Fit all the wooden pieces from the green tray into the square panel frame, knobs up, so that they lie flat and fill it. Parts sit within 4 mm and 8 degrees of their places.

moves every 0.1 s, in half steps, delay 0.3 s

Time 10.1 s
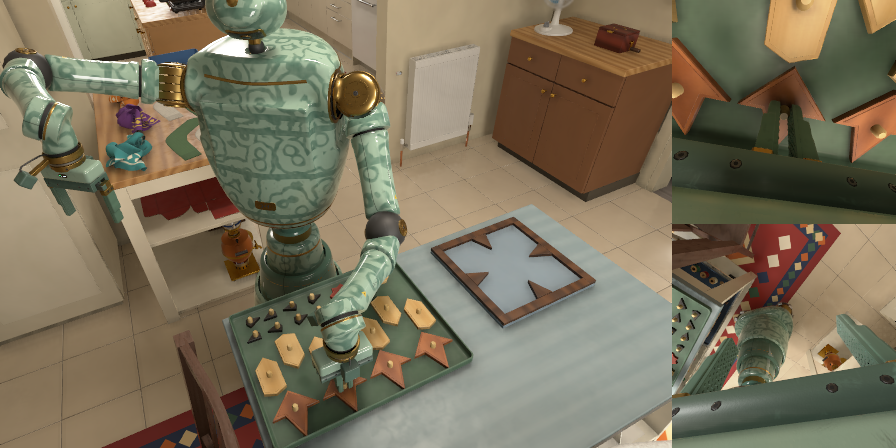C539 R365643434499600500403499526110e323586490 L494714375500600501591500542011e518667439

L522456498500504500500
L547456503502508500500
L571472508502520500500
L584490513502532500500e570508535
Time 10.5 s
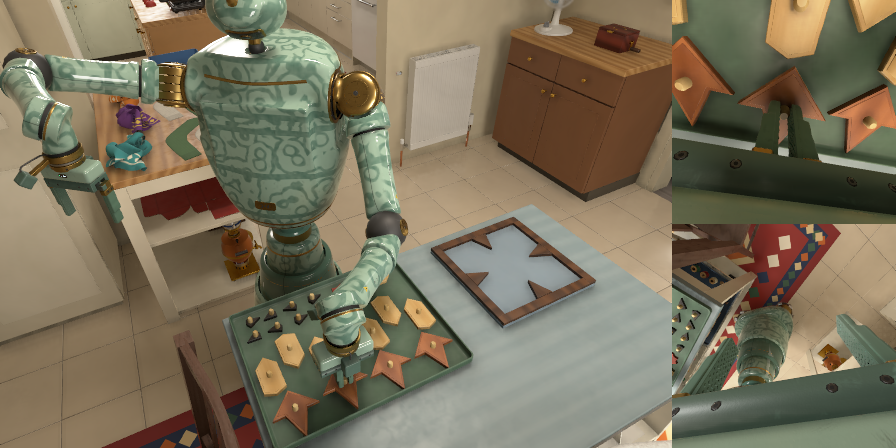C539 R364643434499600500403499526110e323586490 L494710375500600500591500542011e519667439

L588502516502538500500e583502541
L588504516500538500500e593492542
L589504518500540500500e590488547
L587504521502540500500e578492550
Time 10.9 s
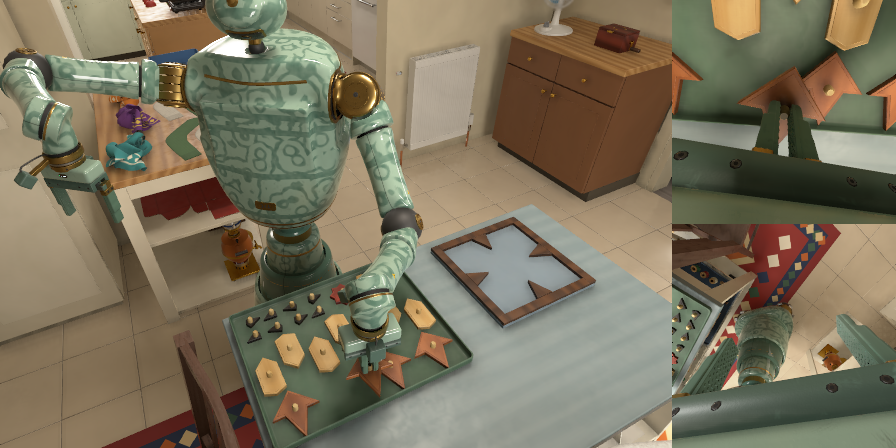C539 R365643434499600500403499526110e323586490 L509702379499600500597500525011e528667441

L587504523502538500500e568494553
L587504523500538498500e564494555
L587504525500538498500e563492558
L587506527500538498500e559492558
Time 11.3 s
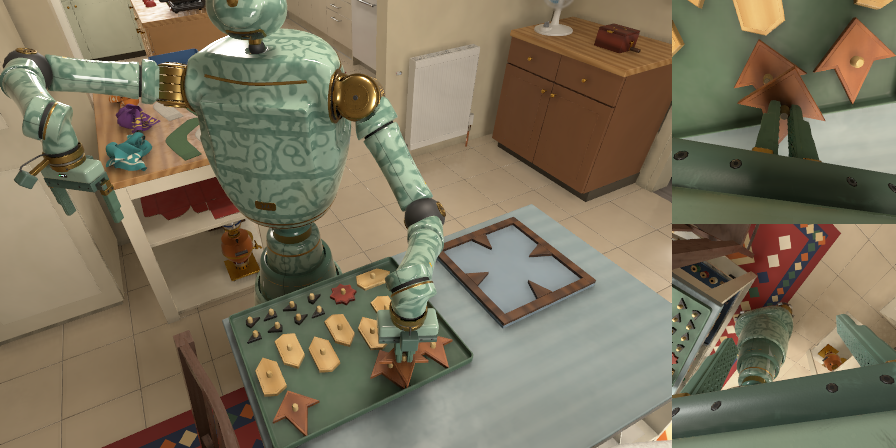C539 R365643434499600500403499526110e323586490 L527702384500600501600500497011e542665448

L586504529502538500500e553492559
L586504529502540500500
L584504531500540500500
L584504533500538498500
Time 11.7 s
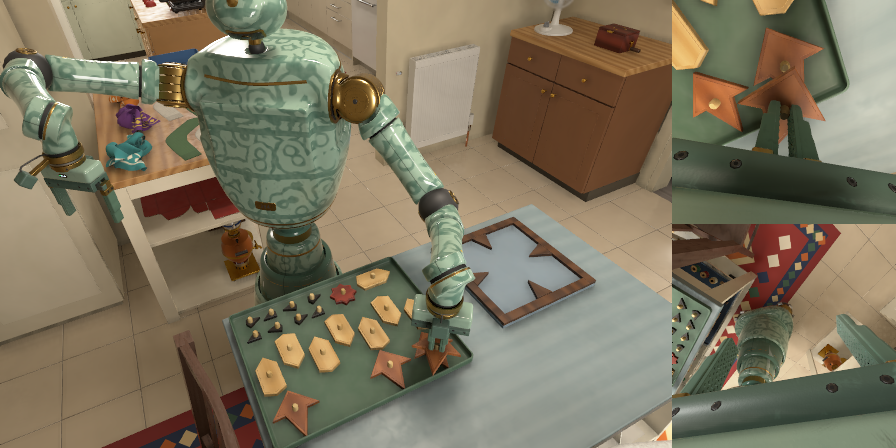C539 R365643434499600500403499526110e323586490 L545702390500600500595500469011e551664456

L582504535500538498500e533496561
L583504537502538498500e526498557
L581504539502540500500e524498556
L581504539502540500500e522498554
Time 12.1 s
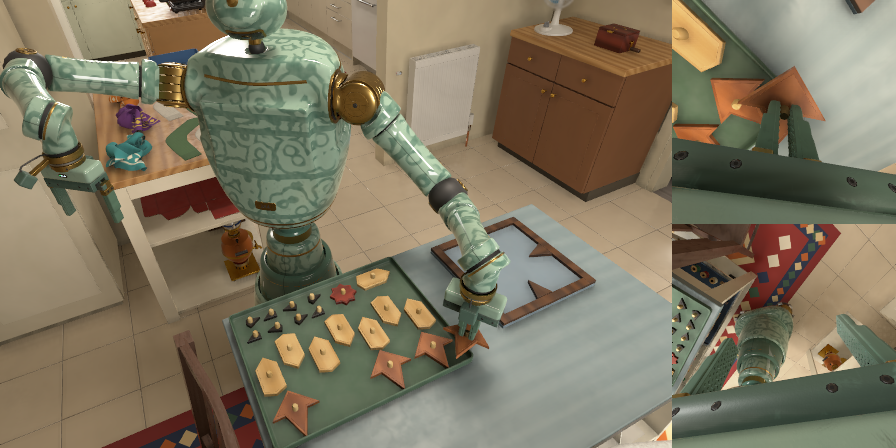C539 R365643434499600500403499526110e323586490 L562702397500600500583500444011e558663464

L579504542502538500500e520498552
L577504544502538498500e516498551
L577504546502540498500
L577504546502540500500
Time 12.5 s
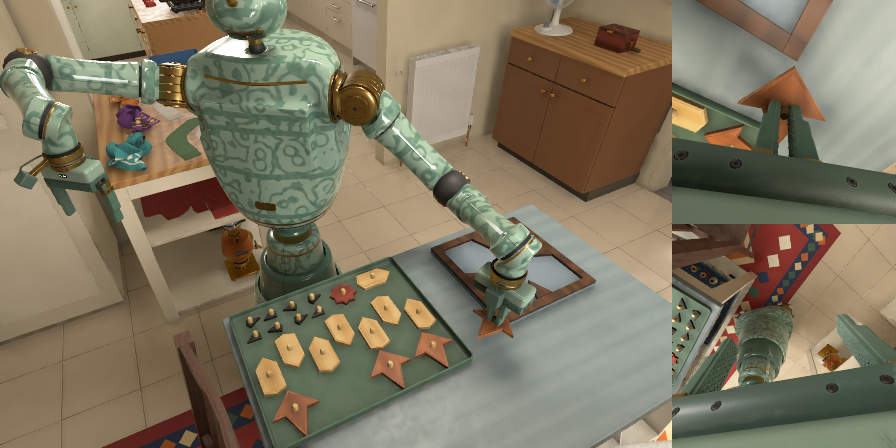C539 R365643434499600500403499526110e323586490 L579702406500600500563500422011e562662471

L576504548500538500500
L574504548500538500500
L572504550502540498500e508498537
L572504550502540498500
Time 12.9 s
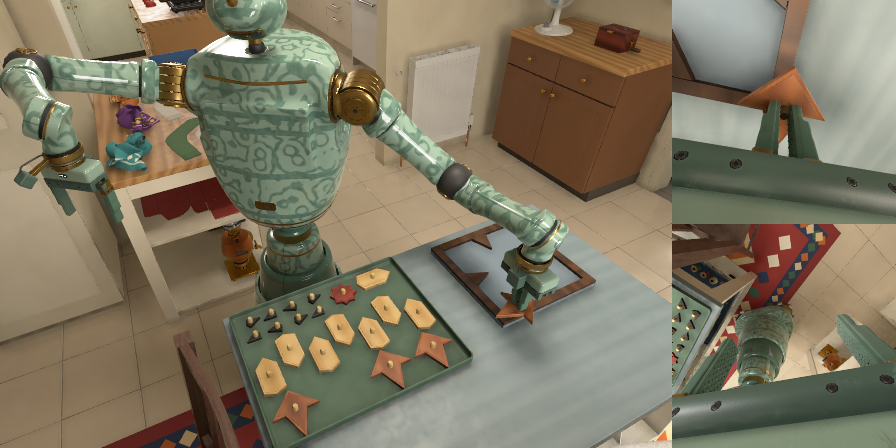C539 R365643434499600500403499526110e323586490 L595701416500600501539501408011e564661477

L570504553502540500500
L570504555502538500500
L569504557500538500500
L567504557500540500500
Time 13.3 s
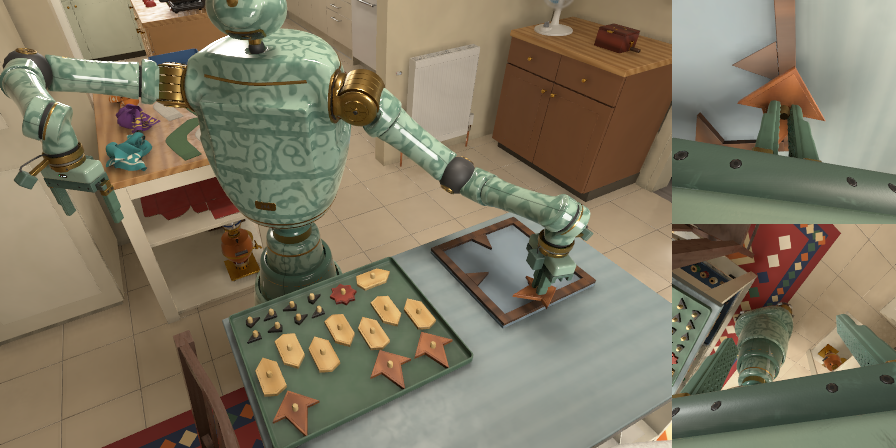C539 R365643434499600500403499526110e323586490 L610701427500600500511500401011e567659482

L567502557502540498500
L562504556502538498500
L551510547502528500500
L538512534500516500500
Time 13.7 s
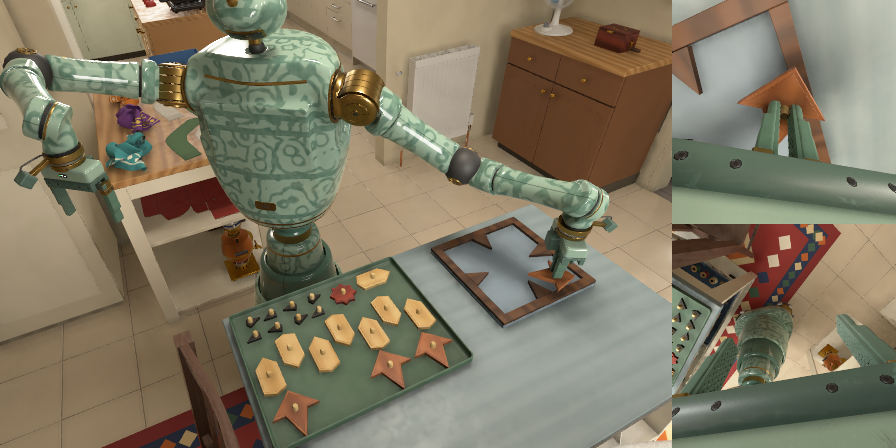C539 R365643434499600500403499526110e323586490 L624701440500600500483500401011e570655485

L522510518
L507506505500502498500
hold
hold
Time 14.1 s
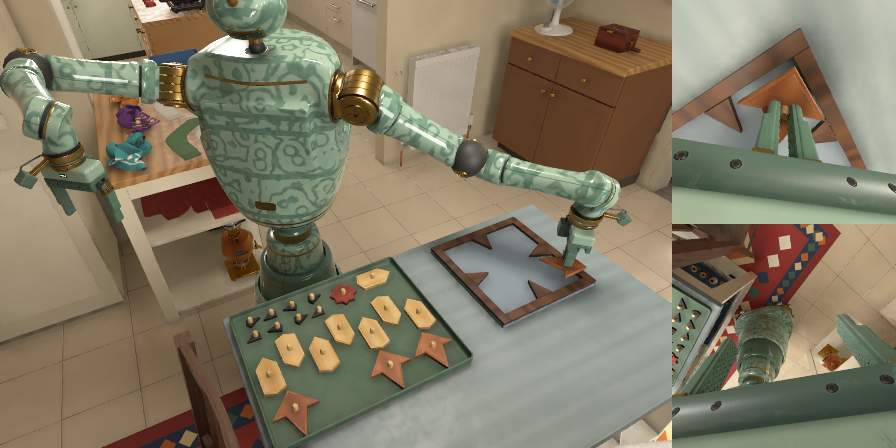C539 R365643434499600500403499526110e323586490 L634702449500600500466500406011e574650487

L500504496
hold
L499508494
L497514492498502502500
L495524492
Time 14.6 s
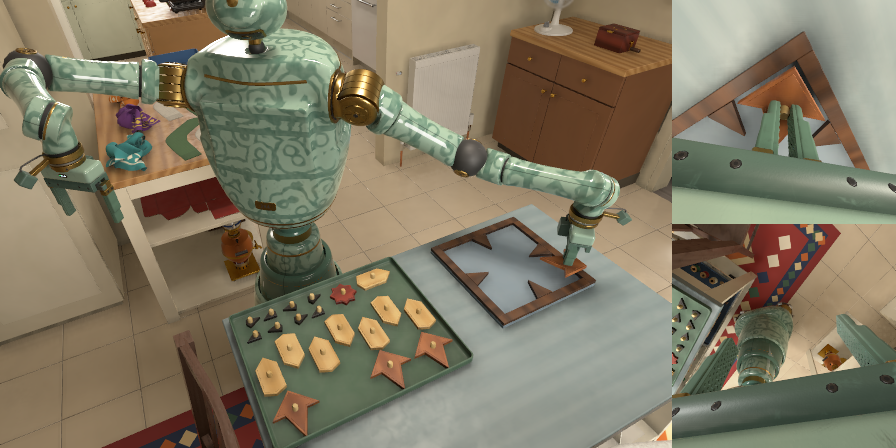C539 R365643434499600500403499526110e323586490 L634703449501600500466501406011e574650487

L497534494
L498536496
L500526498
L500520498
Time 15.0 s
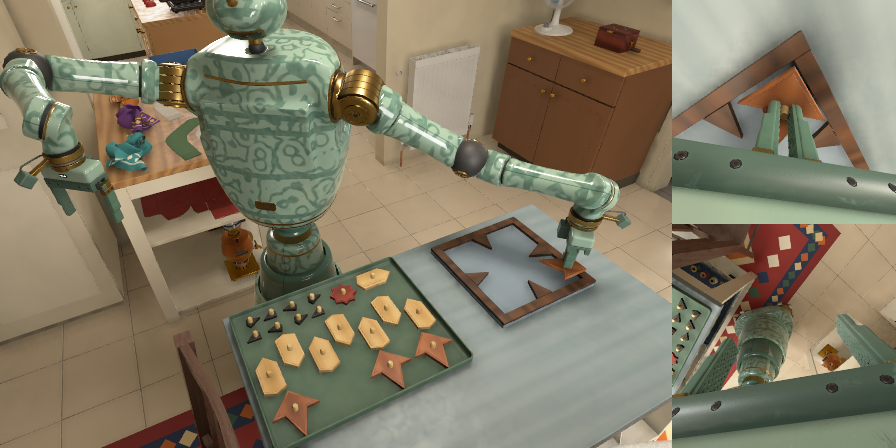C539 R365643434499600500403499526110e323586490 L634705449500600500465500406011e573651487

L500518496
L502516496
L504512496
hold
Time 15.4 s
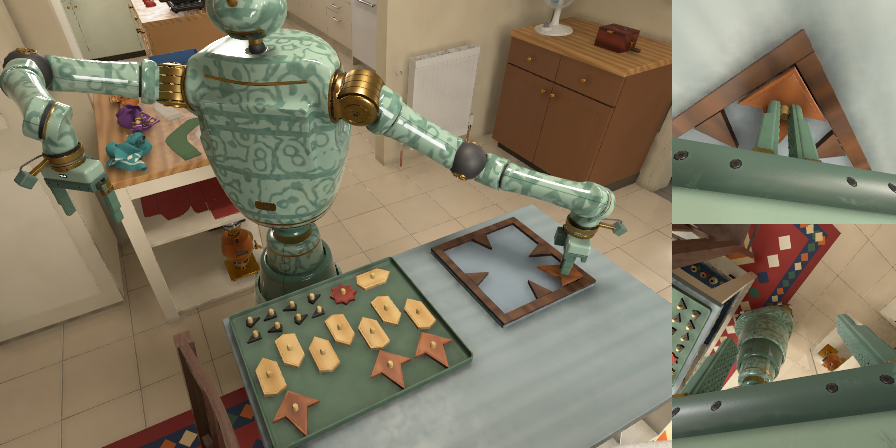C539 R365643434499600500403499526110e323586490 L634710449500600499465499406011e573652486

hold
hold
hold
L500504498500500500513
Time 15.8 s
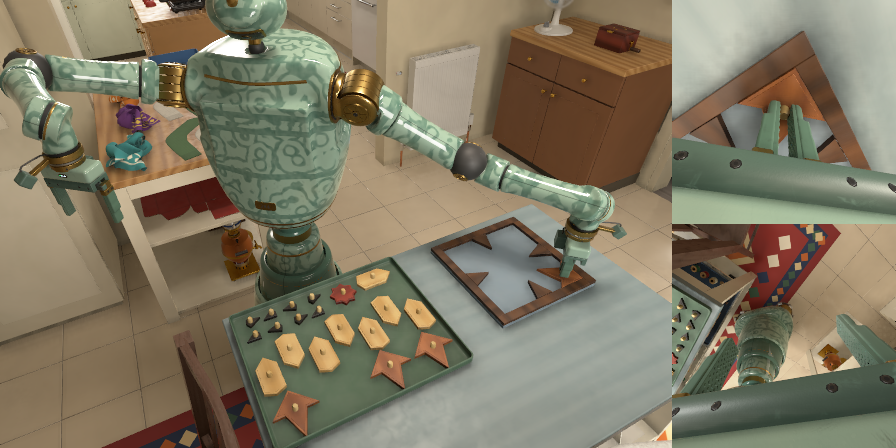C539 R365643434499600500403499526110e323586490 L634712448500600499465499406011e573651484

hold
hold
L500504496
L500500496
L500482496
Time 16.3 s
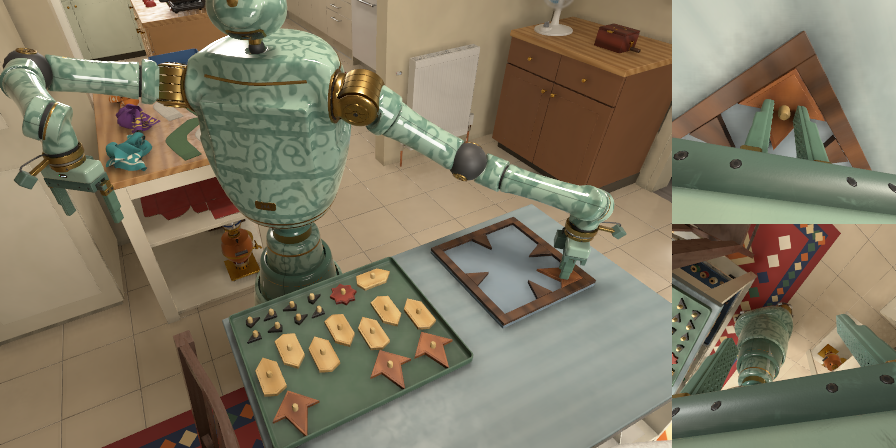C539 R365643434499600500403499526110e323586490 L634712449500600499465499406024e573652485

L491466493
L465464478
L436474463500502500503e475538531
L412490451500506500500
L402500446500506502500
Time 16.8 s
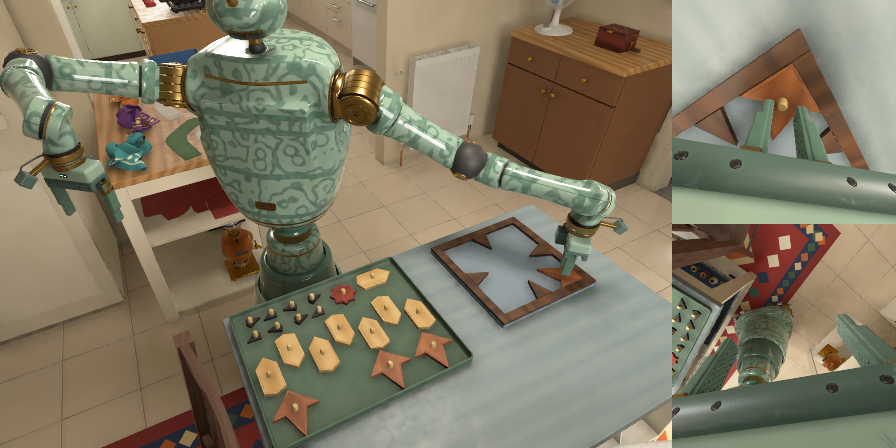C539 R365643434499600500403499526110e323586490 L633707448500600499465499406024e573652486

L397504443502506502500
L397504441500506502500
L397506441500506502500
L395506443500506504500
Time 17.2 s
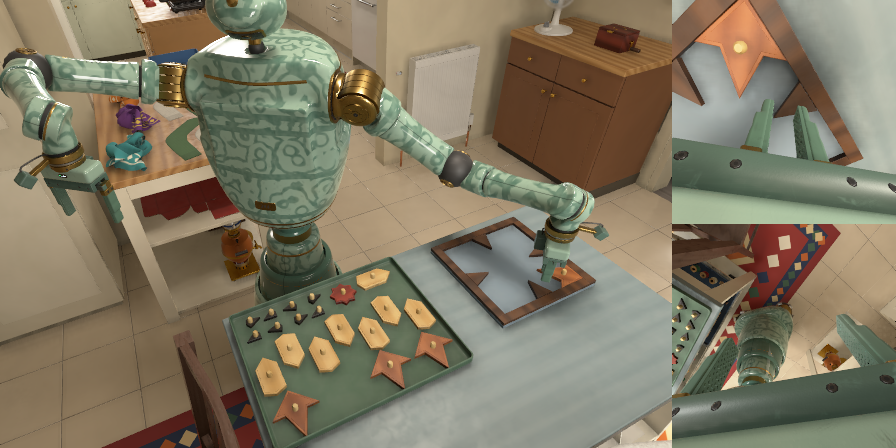C539 R365643434499600500403499526110e323586490 L615704438501600499462500408027e567660490

L395506441500508504500e484516504
L395504441500508502500e486514498
L397504441500506502500e489510493
L395506441500506502500e493506489
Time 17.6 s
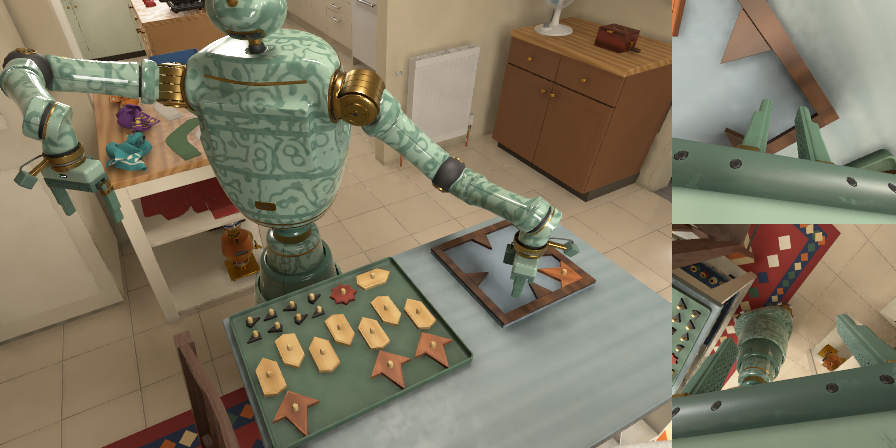C539 R365643434499600500403499526110e323586490 L594705427501600500458500409027e563664489

L395506441498506504500e494506483
L395504439498508504500e493504477
L395504439500508502500e491504471
L395504441500506502500e486504465
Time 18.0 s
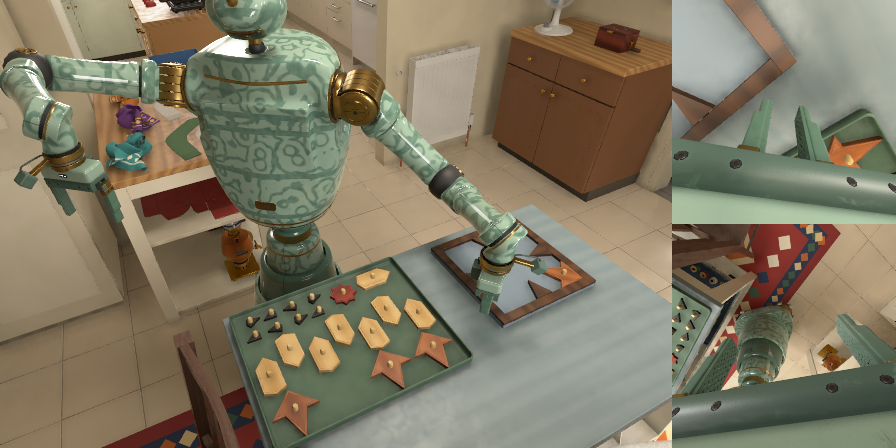C539 R365643434499600500403499526110e323586490 L573705416501600500453501412027e561666484

L395506441500506502500e482506462
L395506441500506502500e475506458
L393506441498506502500e469508455
L395506441498506502500e463508456
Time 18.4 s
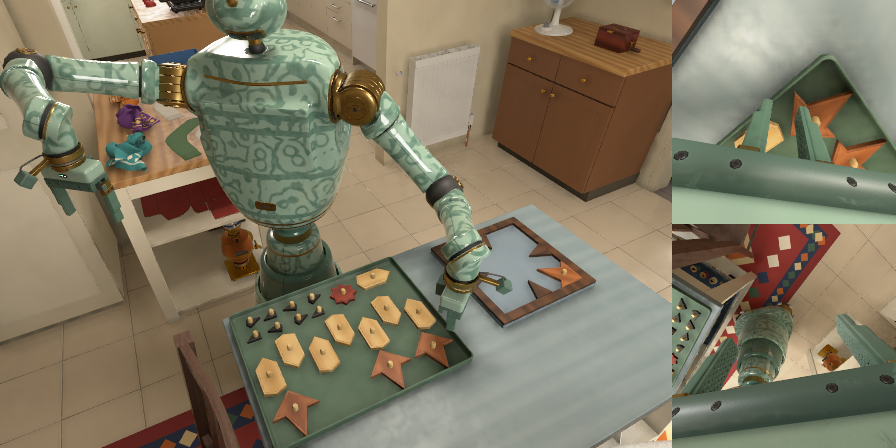C539 R365643434499600500403499526110e323586490 L552705405501600500449501414027e558667474

L399508443500506502500e459508456
L408510448500506502500e457508460
L429520459500506502500
L453528471498506502500
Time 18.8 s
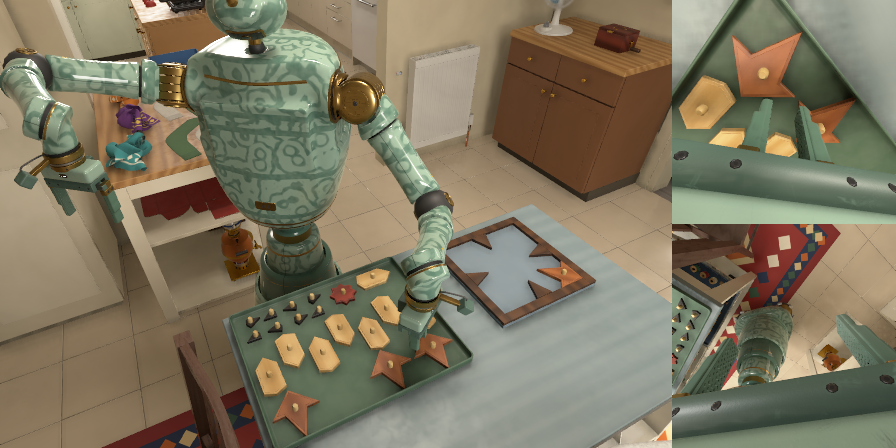C539 R365643434499600500403499526110e323586490 L531705394501600500445501416027e549668460

L478524482
hold
L499506494
hold
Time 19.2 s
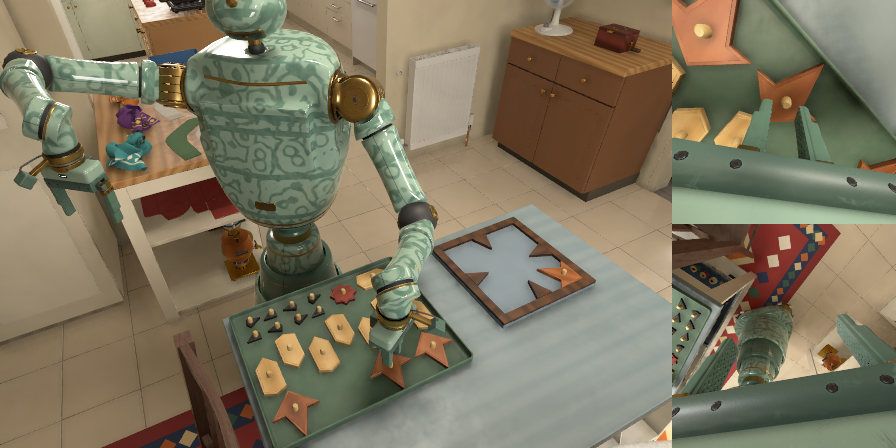C539 R364643434499600500403499526110e323586490 L518708387500600501442500419027e538670452

hold
hold
L502506496
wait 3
L502520496502500498500
L504534496
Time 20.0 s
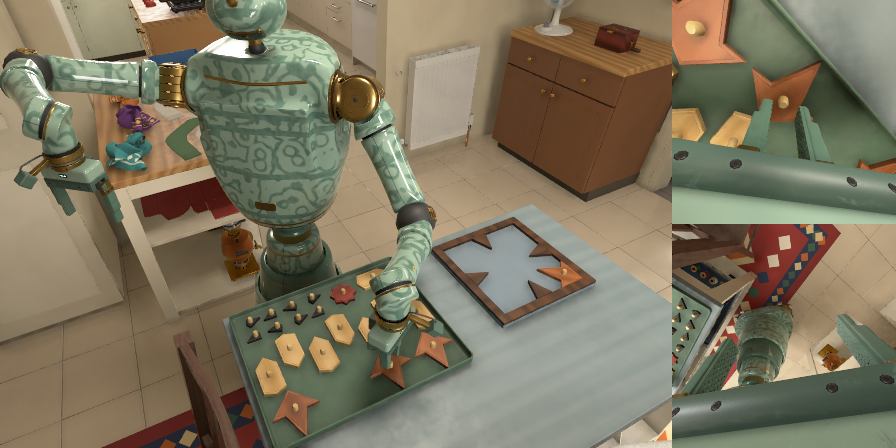C539 R365643434499600500403499526110e323586490 L518709387500600500442500419027e538670452

L502534496
L502526496
hold
hold
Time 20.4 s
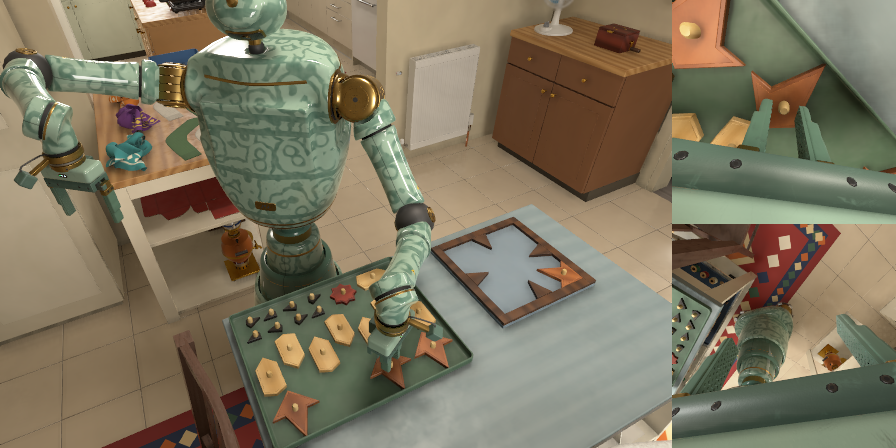C539 R364643434499600500403499526110e323586490 L519712387501600501442501419027e537671452

hold
L500506496500500500473
hold
hold
hold
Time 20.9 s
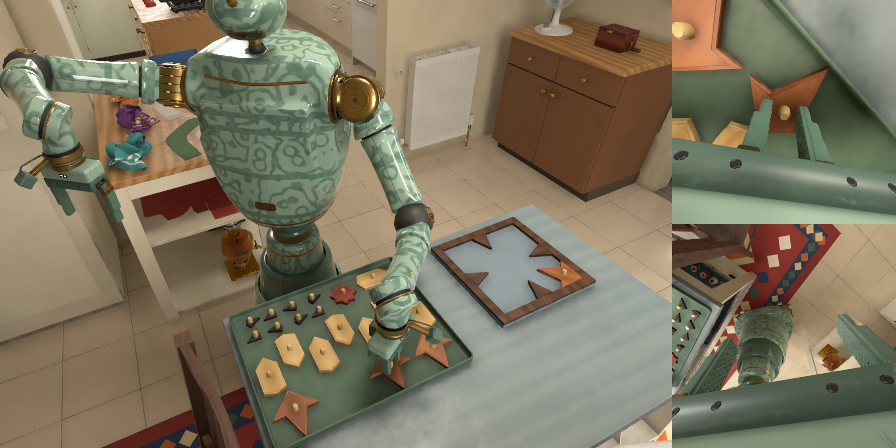C539 R365643434499600500403499526110e323586490 L519714387501600501442501419027e537671453

L499494494
L499476494
L507458505500498500500
L521452526500496500500e568478529
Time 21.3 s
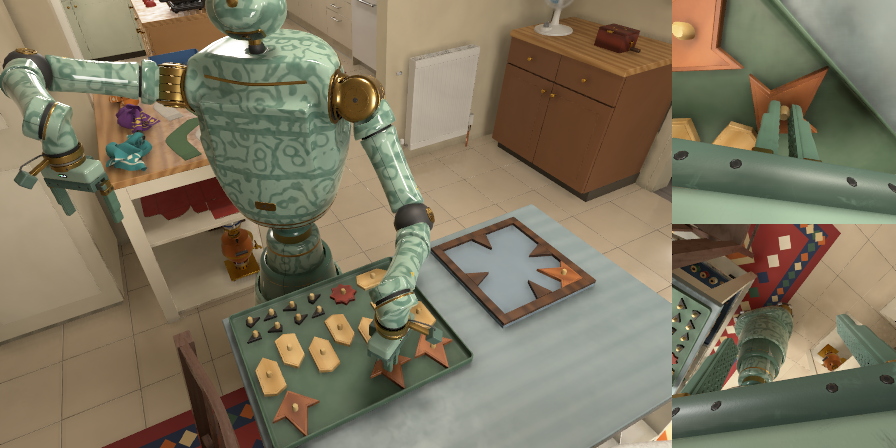C539 R365643434499600500403499526110e323586490 L519714387501600501442501419011e537672453

L538460550502490500500e596468552
L550480573502482502500e605468577
L558496586502476502500e597472598
L562502590502474500500e585474611
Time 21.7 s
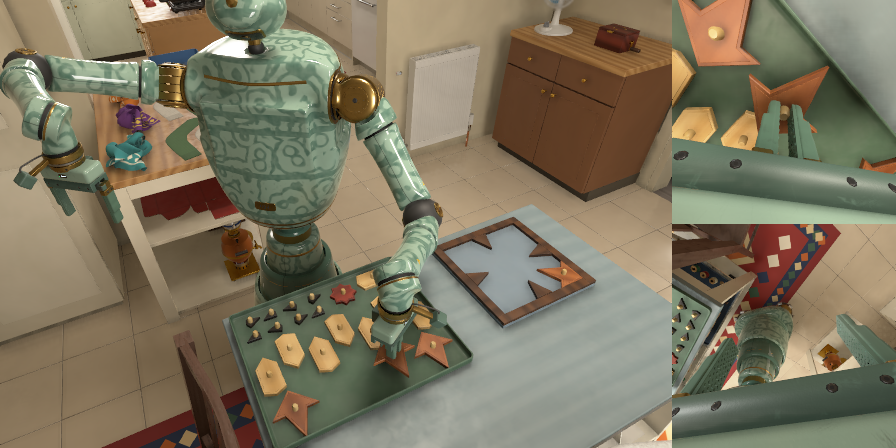C539 R364643434499600500403499526110e323586490 L521705391501600499443500418011e542669453

L562502590502474500500e569474617
L562502592502472500500e554478623
L562502592502472500500e538482627
L562504592504472500500e522486630
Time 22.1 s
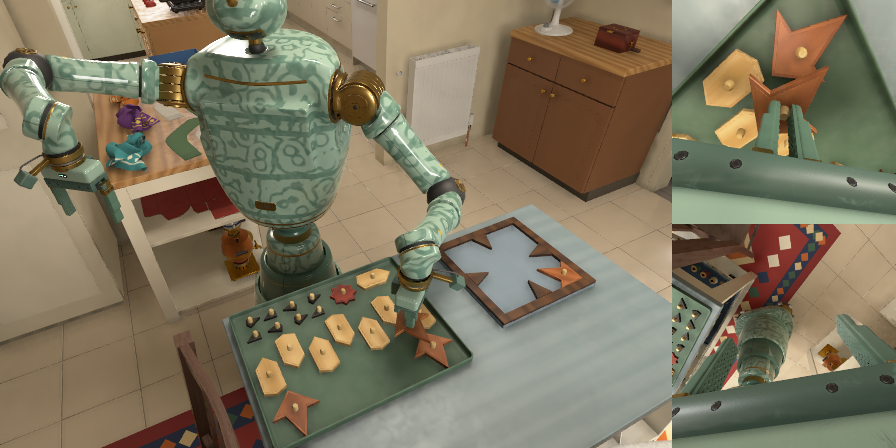C539 R365643434499600500403499526110e323586490 L533703409500600499458500409011e558665469

L562504590504474498500e504488632
L564504590502474498500e489490634
L564502592502472498500e474492634
L563502594502472498500e462492629
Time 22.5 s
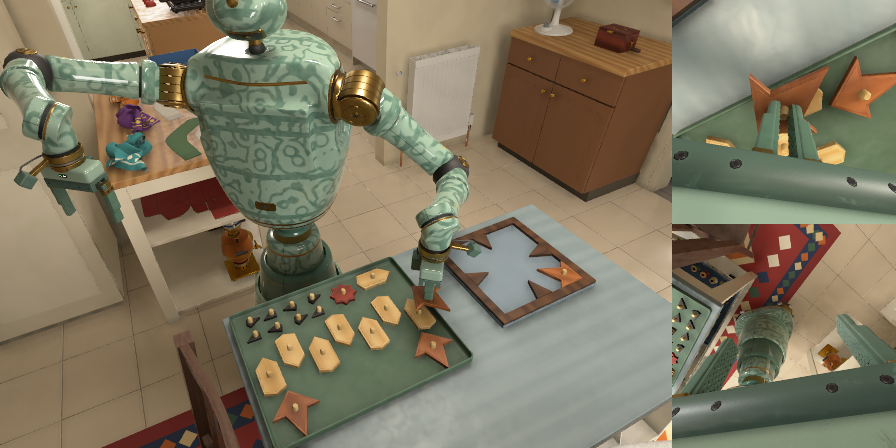C539 R365643434499600500403499526110e323586490 L545702428499600500476500403011e565662490

L560502592502474498500e451492622
L563504594502474500500e444490615
L560504590502472500500e439490601
L556506584502474498500e437492587
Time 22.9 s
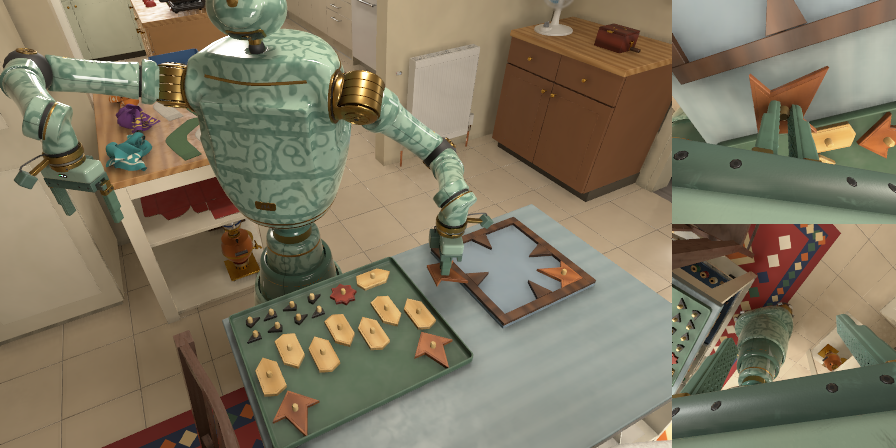C539 R365643434499600500403499526110e323586490 L557702444500600499492499400011e561661513

L546512569502480498500e441498567
L534520551502488500500e447506546
L519520528502494500500
L507512511
